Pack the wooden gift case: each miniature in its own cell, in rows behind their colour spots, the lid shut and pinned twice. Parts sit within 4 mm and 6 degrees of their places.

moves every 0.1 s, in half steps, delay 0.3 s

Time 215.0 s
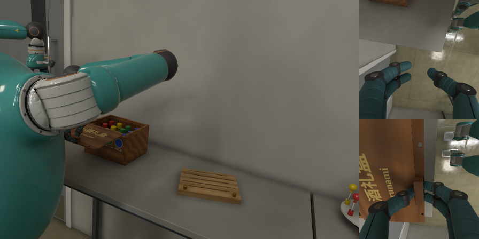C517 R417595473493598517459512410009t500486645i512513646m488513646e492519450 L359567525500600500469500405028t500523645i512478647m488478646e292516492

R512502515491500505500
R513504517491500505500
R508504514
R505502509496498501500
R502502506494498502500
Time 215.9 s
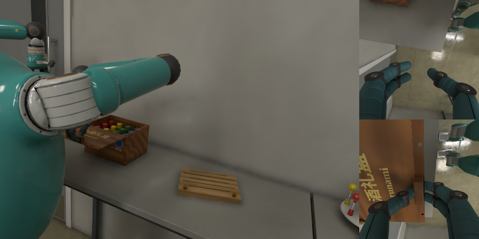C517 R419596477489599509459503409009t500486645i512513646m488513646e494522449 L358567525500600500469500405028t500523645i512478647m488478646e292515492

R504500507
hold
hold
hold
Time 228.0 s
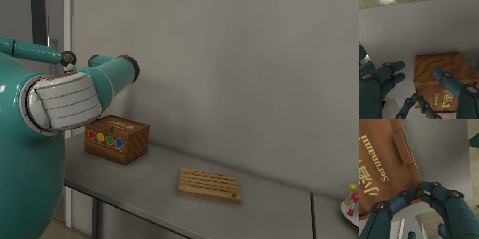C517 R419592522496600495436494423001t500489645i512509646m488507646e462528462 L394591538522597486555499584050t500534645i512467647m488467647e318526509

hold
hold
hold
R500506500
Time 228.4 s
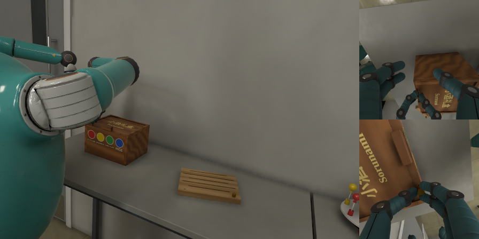C517 R419594522496600495436494423001t500489645i512509646m488507646e462529463 L394591538522597486555499584050t500534645i512467647m488467647e318526509

R500514500
R500516500
R501514502
hold
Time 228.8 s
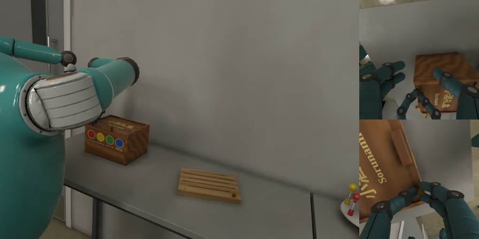C517 R419595522496600495436494423001t500489645i512509646m488507646e462530463 L394591538522597486555499584050t500534645i512467647m488467647e318526509

R500504500
hold
hold
Rt500505498i500495498
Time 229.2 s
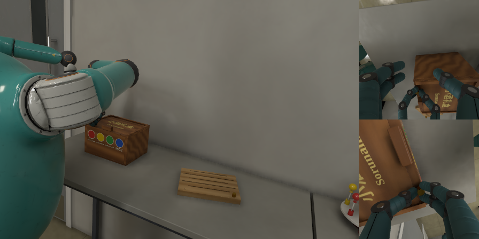C517 R419597522496600496436494423001t500490644i512509646m488507646e461531463 L394591538522597486555499584050t500534645i512467647m488467647e318526509

Rt500501499i500500499m500501499
Rt500495501i500505500m500507500
Rt500493501i500507500m500508500
Rt500492502i500507501m500508501
Rt500492502i500505500m500506500
Rt500492502i500502500m500502500
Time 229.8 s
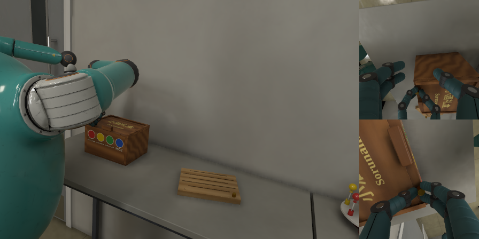C517 R419597522496600495436494423003t500489644i512510646m488509646e461531463 L394591538522597486555500584050t500534645i512467647m488467647e318526509

Rt500492502
R504494499t500492502i500499500
R508476498t500492503
R528460490500504500500t500496501
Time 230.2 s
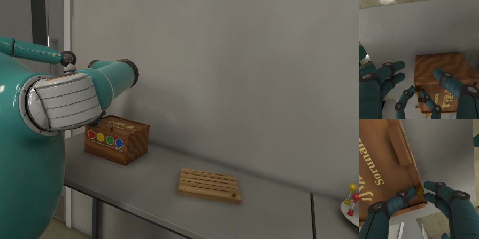C517 R418597522496600495436494423014t500486644i512517647m488517646e461531463 L394591538522597486555499584050t500534645i512467647m488467647e318526509

R557456474500510500500t500502500e570462481
R583468463500514500500t500504499e594464471
R597482459500514500500t500504499e602476462
R600492456498514501500e600484455
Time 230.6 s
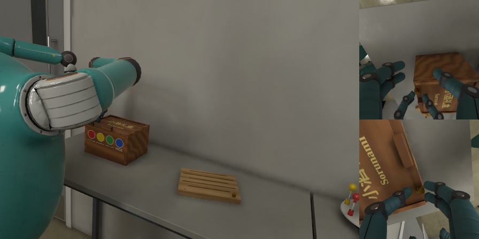C517 R421592521496600496436494424021t500478647i512516646m488516646e465528462 L394591538522597486555499584050t500534645i512467647m488467647e318526509

R602496456498514501500e592488450
R602494456498516501500t500501500e586490444
R602496454500516500500e579492441
R602498454500516500500e575494438
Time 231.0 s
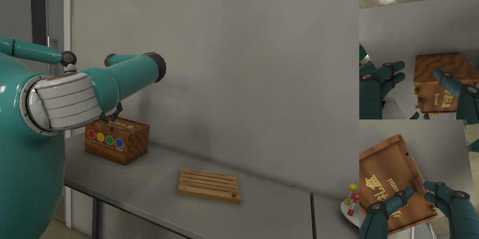C517 R440588512496600496428494431017t500482646i512516646m488516646e486522454 L394591538522597486555500584050t500534645i512467647m488467647e318526509

R602496456498514501500e566494437
R600496456498514501500e559494436
R600494456499514498500e555494434
R602496454498516499500e550496433
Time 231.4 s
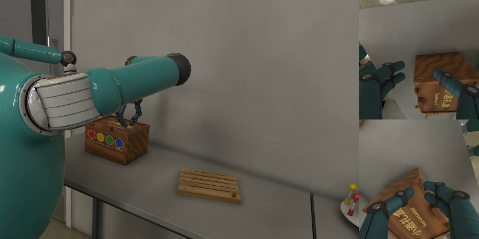C517 R465586501495600497420494441016t500483645i512516646m488516646e507520438 L394591538522597486555499584050t500534645i512467647m488467647e318526509

R602494456498516501500e544496432
R600496456500516500500e538498434
R600496455500514500500e534498433
R602496454500514500500e528498436
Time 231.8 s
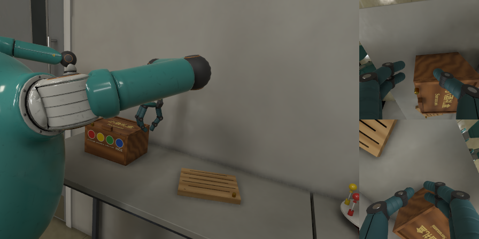C517 R486585492495600497413494450016t500483646i512516646m488516646e518519423 L394591538522597486555499584050t500534645i512467647m488467647e318526509

R602496454499516498500e524498442
R602496456499516498500e520498445
R602496454498516501500e516500450
R602496454498514501500
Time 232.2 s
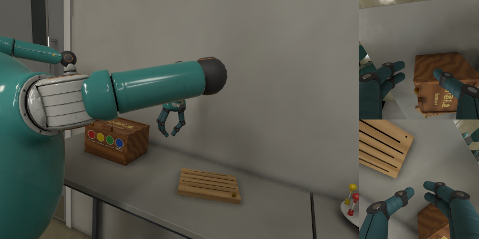C517 R505585483494600498409494459016t500483646i512516646m488516646e523519412 L394591538522597486555499584050t500534645i512467647m488467647e318525509

R600492455500514500500
R600498455499516498500
R600496455499516498500
R600498455500514500500
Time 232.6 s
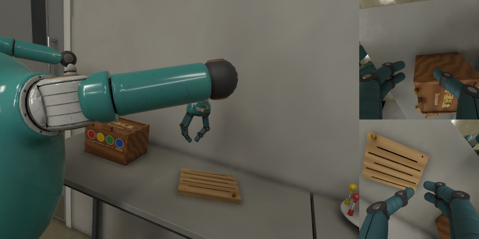C517 R527583474494600498405493469016t500483646i512516646m488516646e527518401 L394591538522597487555499584050t500534645i512467647m488467647e318525509

R600504455500514500500e503502487
R592522459499514498500
R579548464499512498500
R559576474499510498500
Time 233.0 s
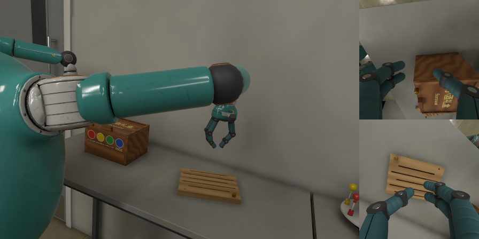C517 R551583463493600499402493482016t500483646i512516646m488516646e529520394 L394591538522597486555499584050t500534645i512467647m488467647e318526509

R533596485
R513604494
R504604499
R500588500e500534515
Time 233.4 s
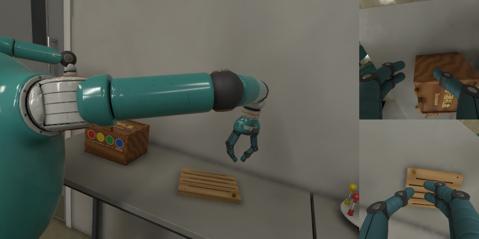C517 R565592456494600499401493489016t500483646i512516646m488516646e529525395 L394591538522597486555499584050t500534645i512467647m488467647e318526509

R500562500
R500534500
hold
R500504500
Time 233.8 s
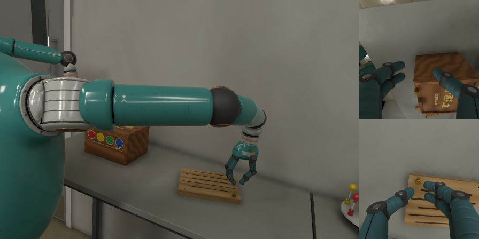C517 R567614455494600499401494490016t500483646i512516646m488516646e530534398 L394591538522597486555499584050t500534645i512467647m488467647e318526509

hold
hold
R499510502
R499520504
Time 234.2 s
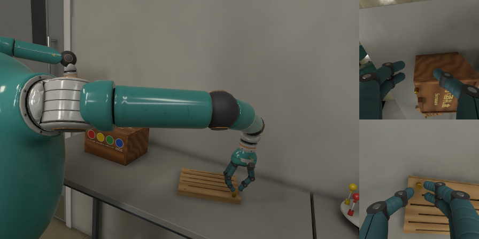C517 R567618455494600499401494490016t500483646i512516646m488516646e530536398 L394591538522597486555499584050t500534645i512467647m488467647e318526509

R499524502
R500520500
R500518500
R500516500
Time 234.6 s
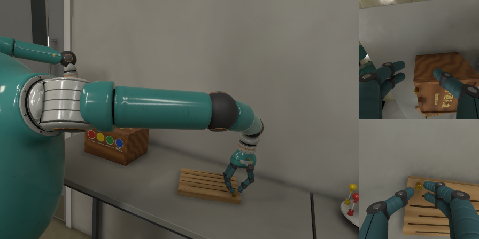C517 R567621456494600499401494490016t500483646i512516646m488516646e530538400 L394591538522597486555499584050t500534645i512467647m488467647e318526509

hold
hold
Rt500504500i500496500m500497500
Rt500505500i500495500m500496500
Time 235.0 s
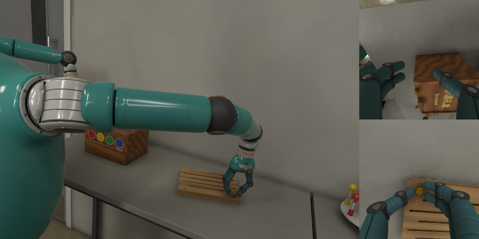C517 R567624456494600499401494490016t500483646i512516646m488516646e529540400 L394591538522597486555499584050t500534645i512467647m488467647e318526509

Rt500505500m500496500
Rt500505500i500495500m500496500
Rt500500499i500495500m500496500
Rt500499500i500495500m500496500
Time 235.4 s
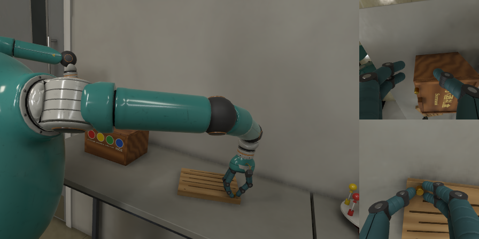C517 R567625456494600499401494490009t500487646i512512647m488513646e529540400 L394591538522597486555499584050t500534645i512467647m488467647e318526509

Ri500499500m500496500
Ri500501500m500495500
Rm500495500
Rt500504499i500497499m500499499
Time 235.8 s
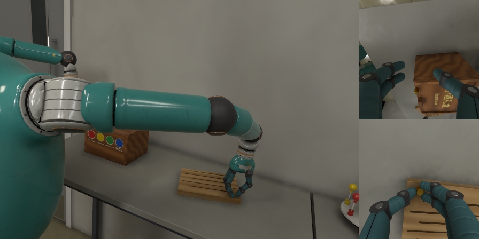C517 R567625456494600499401494490006t500486646i512508647m488510646e529540400 L394591538522597486555499584050t500534645i512467647m488467647e318526509

Rt500507497i500494498m500498498
hold
R500498500
R500484500m500497499
